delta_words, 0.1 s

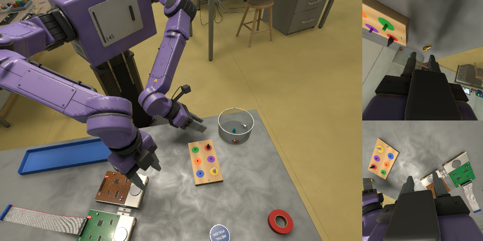R -134 479 228, 12 99 -8, -59 0 -81, 50. L 11 602 476, 71 71 4, -27 21 94, 34. Camera 643, -8 76 64, 99 10 0

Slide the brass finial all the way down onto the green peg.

R right 0 L left 1 up 1 away 1 tipaway 4 cw 10 tipright 7
